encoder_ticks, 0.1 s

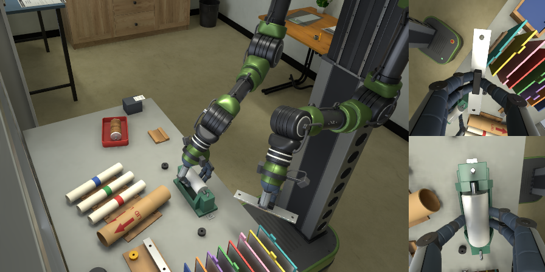R joints -28 16 65 -23 -49 -141, 558 0 77, -4 0 -100, -100 0 4, 36, tips 0 -26 145, 12 27 146, -12 27 146. L joints 1 -2 108 -19 -75 -149, 497 258 203, -6 -3 -100, 84 53 -7, 8, tips 0 13 145, 12 -12 146, -12 -12 145. Torso joints 825. Base. Camera 1002 670 921, -44 -64 -63, -85 52 7
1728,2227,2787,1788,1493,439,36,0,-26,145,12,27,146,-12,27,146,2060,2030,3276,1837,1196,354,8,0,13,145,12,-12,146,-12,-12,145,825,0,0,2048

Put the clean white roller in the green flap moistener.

1728,2239,2732,1770,1534,464,21,0,-6,138,12,9,141,-12,9,141,2060,2030,3276,1837,1195,353,0,0,-11,134,12,9,137,-12,7,136,825,0,0,2048
